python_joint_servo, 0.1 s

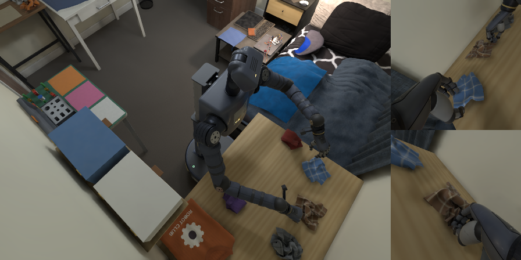R joints 30 17 -25 75 29 -53 -4, 653 -165 -7, 11 4 -99, 92 36 12, 0, tips 14 50 118, 20 58 124, 4 54 122, -13 57 122, -28 59 109. L joints 31 43 -36 103 46 -58 9, 578 199 93, 13 -6 -99, -87 46 -14, 35, tips 15 -22 124, 21 -72 125, 4 -72 125, -13 -72 121, -27 -74 109. Torso joints 721. Base. Camera 301 -566 1310, -29 33 -90, 79 62 -3
right.servo_j([0.518, 0.298, -0.430, 1.315, 0.508, -0.930, -0.071])
right.gripper.move(0.000)
right.move_thumb(0.014, 0.050, 0.118)
right.move_index(0.020, 0.058, 0.124)
right.move_middle(0.004, 0.054, 0.122)
right.move_ring(-0.013, 0.057, 0.122)
right.move_little(-0.028, 0.059, 0.109)
left.servo_j([0.547, 0.749, -0.632, 1.802, 0.797, -1.012, 0.165])
left.gripper.move(0.035)
left.move_thumb(0.015, -0.022, 0.124)
left.move_index(0.021, -0.072, 0.125)
left.move_middle(0.004, -0.072, 0.125)
left.move_ring(-0.013, -0.072, 0.121)
left.move_little(-0.027, -0.074, 0.109)
torso.move(0.721)
base.move(0.000, 0.000, 0.000)

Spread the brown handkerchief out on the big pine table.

right.move_thumb(0.018, 0.064, 0.110)
right.move_index(0.020, 0.043, 0.119)
right.move_middle(0.004, 0.051, 0.122)
right.move_ring(-0.013, 0.055, 0.122)
right.move_little(-0.028, 0.057, 0.109)
left.move_ring(-0.013, -0.073, 0.122)
left.move_little(-0.027, -0.075, 0.109)
